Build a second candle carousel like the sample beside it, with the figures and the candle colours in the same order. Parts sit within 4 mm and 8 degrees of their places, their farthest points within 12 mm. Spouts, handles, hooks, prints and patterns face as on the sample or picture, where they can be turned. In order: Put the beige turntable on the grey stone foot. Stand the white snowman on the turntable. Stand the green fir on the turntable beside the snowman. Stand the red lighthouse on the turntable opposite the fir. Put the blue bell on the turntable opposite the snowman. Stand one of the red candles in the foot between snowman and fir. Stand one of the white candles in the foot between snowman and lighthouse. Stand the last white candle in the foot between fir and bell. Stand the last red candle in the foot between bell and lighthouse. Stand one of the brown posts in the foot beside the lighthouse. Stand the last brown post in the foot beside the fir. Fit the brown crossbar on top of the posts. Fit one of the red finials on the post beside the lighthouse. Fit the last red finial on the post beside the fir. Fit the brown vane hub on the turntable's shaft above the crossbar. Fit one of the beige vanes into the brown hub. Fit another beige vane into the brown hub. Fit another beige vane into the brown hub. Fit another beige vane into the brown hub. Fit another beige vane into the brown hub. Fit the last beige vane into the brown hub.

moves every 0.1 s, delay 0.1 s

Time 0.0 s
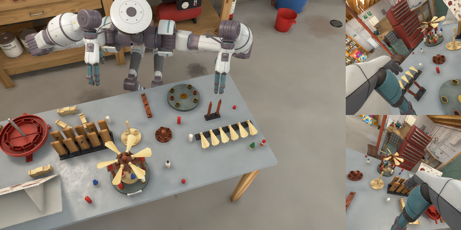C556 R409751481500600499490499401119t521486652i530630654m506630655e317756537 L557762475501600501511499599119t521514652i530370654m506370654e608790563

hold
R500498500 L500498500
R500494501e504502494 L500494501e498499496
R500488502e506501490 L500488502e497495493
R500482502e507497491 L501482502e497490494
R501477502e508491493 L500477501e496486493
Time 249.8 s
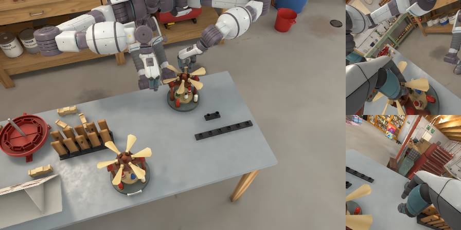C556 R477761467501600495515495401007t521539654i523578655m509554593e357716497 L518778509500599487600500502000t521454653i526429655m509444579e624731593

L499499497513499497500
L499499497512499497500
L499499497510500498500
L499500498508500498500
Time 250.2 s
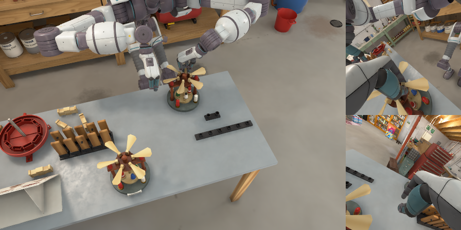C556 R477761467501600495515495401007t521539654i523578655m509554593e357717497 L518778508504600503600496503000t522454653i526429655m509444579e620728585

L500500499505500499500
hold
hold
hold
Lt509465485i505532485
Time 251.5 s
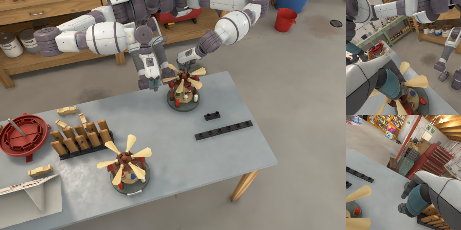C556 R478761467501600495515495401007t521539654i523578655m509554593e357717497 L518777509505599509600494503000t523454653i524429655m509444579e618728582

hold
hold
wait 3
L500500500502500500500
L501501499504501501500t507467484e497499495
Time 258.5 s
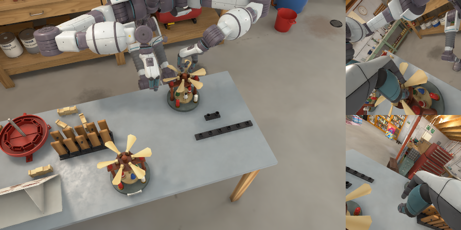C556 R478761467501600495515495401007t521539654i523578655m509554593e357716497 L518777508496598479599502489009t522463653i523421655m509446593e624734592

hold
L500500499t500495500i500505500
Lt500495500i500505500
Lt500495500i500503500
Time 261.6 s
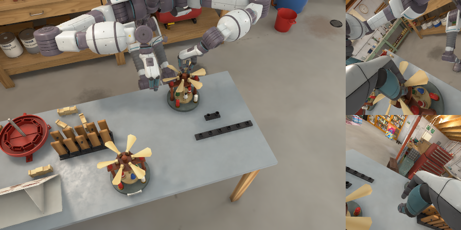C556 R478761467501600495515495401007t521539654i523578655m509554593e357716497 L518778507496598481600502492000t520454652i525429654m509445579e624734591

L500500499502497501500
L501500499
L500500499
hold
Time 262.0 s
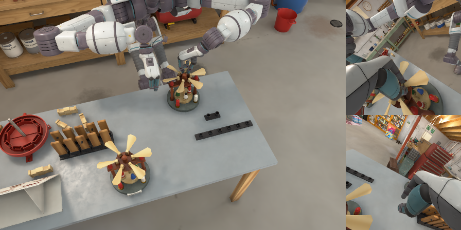C556 R478761467501600495515495401007t521539654i523578655m509554593e357716497 L518778507496599484600503496000t520454652i525429654m509445579e624734591

hold
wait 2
L501500499501499500500
L501499499502499501500
L501499499503499501500
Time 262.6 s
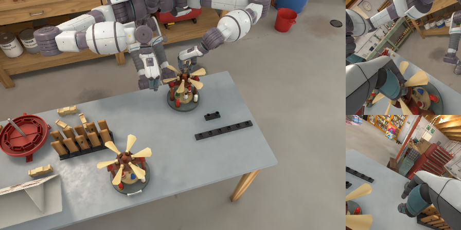C556 R477761467501600495515495401007t521539654i523578655m509554593e357716497 L518778506496599484600503496000t520454652i525429654m509445579e624734591

L500499499
L500500499502500500500
hold
L500500500
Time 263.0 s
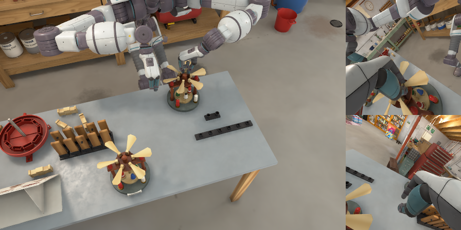C556 R478761467501600495515495401007t521539654i523578655m509554593e357716497 L518778506495599487600504497000t520454652i525429654m509445579e623734590

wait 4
Lt502483494i502517494
Lt499500500i500501500
Lt500501500i500499500
hold
Lt501500500
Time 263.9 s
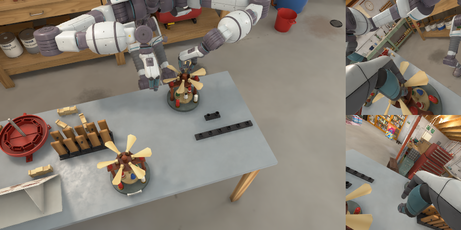C556 R477761467501600495515495401007t521539654i523578655m509554593e357716497 L518778506495599488600504497000t520456653i524427655m509445579e623734590

Lt501500500i500499500
Lt501504500i500496500
Lt501504499i500496499
Lt500504499
Lt500503500i499499500m500500502
Lm500500507
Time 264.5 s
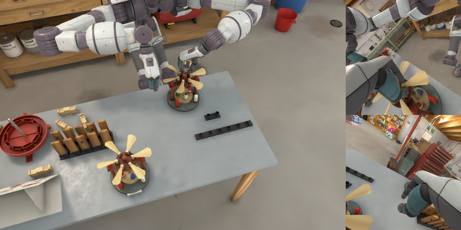C556 R477761467501600495515495401007t521539654i523578655m509554593e357716497 L518778506495599488600504497006t521460652i524423654m509445579e623734590

Lm500500507
Lt501500501m500500505
Lm500500503
L501493500500499501500m500500503e500493502
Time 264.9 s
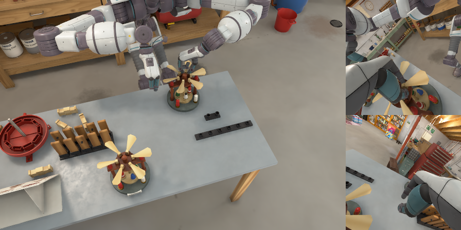C556 R477761467501600495515495401007t521539654i523578655m509554593e357716497 L518778506495599488600504497008t521462653i523422655m509445586e623734590

L501482500
L506474503500497500500m500500503
L513475508501493500500m500500503
L525477514502486500500
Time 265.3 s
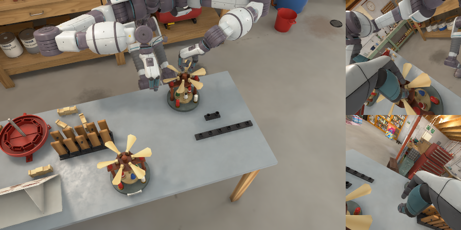C556 R477761467501600495515495401007t521539654i523578655m509554593e357716497 L519772506495599488600505499007t521462653i523423655m509445589e623731591

L536480521503479500500m500500502e516489551
L545482527503474500500m500500502e517490564
L550483529503471501500e516493573
L552486530503470501500
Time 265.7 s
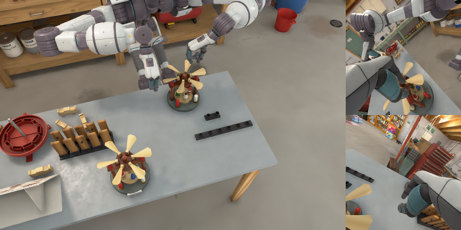C556 R478761467501600495515495401007t521539654i523578655m509554593e357717497 L532764514498599490597505525007t521462653i523423655m509445592e629727609

L554490530503469501500
L553495529503469501500i500499500
L553498529503469502500e501513568
L549502528502472502500e497513561
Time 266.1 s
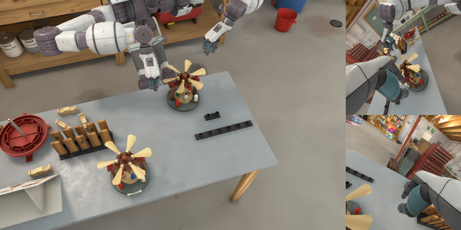C556 R477761467501600495515495401007t521539654i523578655m509554593e357717497 L554759526499600493577505564007t521462653i523423655m509445593e633730639

L544504525502475502500
L536505520502479501500
L530506515501483501500
L522505511501488500500
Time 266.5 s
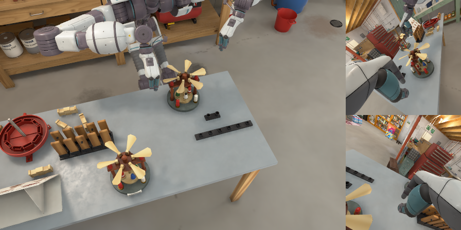C556 R478761467501600495515495401007t521539654i523578655m509554593e357717497 L572760536498600495549505587008t521462653i523422655m509445593e632736661

L514504508501492500500
L507502504501495500500
L503501501
L501500500
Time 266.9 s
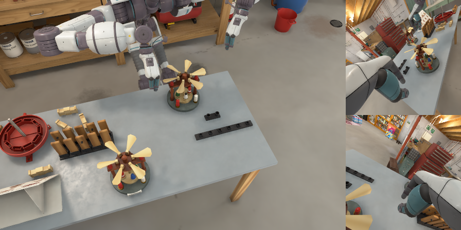C556 R478761467501600495515495401007t521539654i523578655m509554593e357717497 L579762540498600496536505593008t521462653i523422655m509445593e631739668

hold
hold
R496498500t500499500i500501500 Lt500502500i500498500
R491496501t500495500i499504500 Lt500506500i499495500
R483493502t500492500i499507500 Lt500509500i499492500
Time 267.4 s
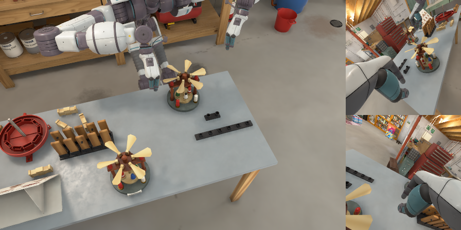C556 R477761467501600495515495401007t521539654i524578655m509554593e356717497 L579762540498600496536504593008t521462653i523422655m509445593e631739668

R477491503t500490500i499510500 Lt500511500i498490500
R470488503t500489500i499511500e473512515 Lt500511500i499489500
R467486503t500488500i499511500e472516516 Lt500512500i499489500
R465486503t500489500i499510500 Lt500509500i499491500
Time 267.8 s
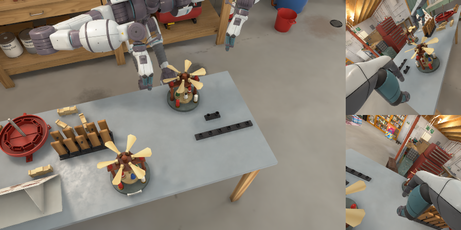C556 R469757468501600495515494401022t521528654i522588655m509554593e348719502 L579762540498600496536504593025t521473653i522411655m509445593e631739668

R467486503
R471488503
R477490503 Li500499500
R484494502
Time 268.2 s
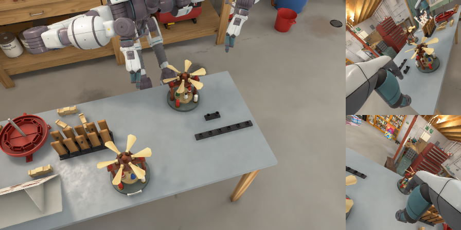C556 R455752470501600495515494401038t521518654i521598655m509554593e337724510 L579762540498600496536504593038t521482653i521402655m509445593e631739668

R490496501
hold
hold
R500500499
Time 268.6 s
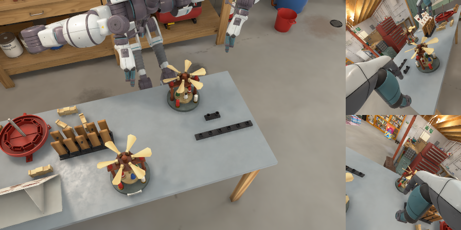C556 R450750470501600495515495401038t521518654i521598655m509554593e334726513 L579762540498600496536504593038t521482653i521402655m509445593e631739668

hold
hold
hold
hold
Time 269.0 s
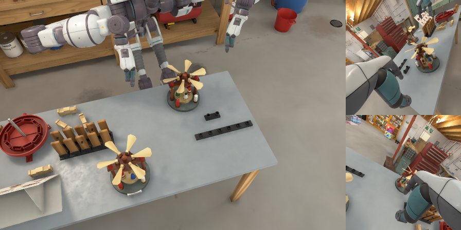C556 R450750470501600495515495401038t521518654i521598655m509554593e334726513 L579762540498600496536504593038t521482653i521402655m509445593e631739668

hold
hold
hold
hold
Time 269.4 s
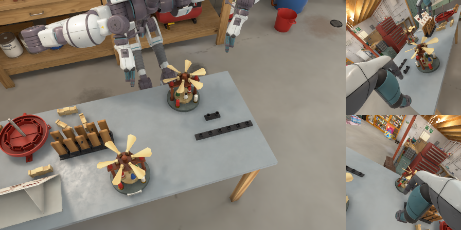C556 R450750470501600495515495401038t521518654i521598655m509554593e334726513 L579762540498600496536504593038t521482653i521402655m509445593e631739668

hold
hold
hold
hold
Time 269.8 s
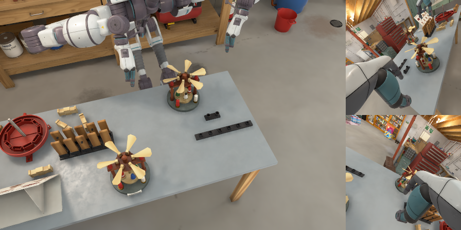C556 R450750470501600495515495401038t521518654i521598655m509554593e334726513 L579762540498600496536504593038t521482653i521402655m509445593e631739668

done
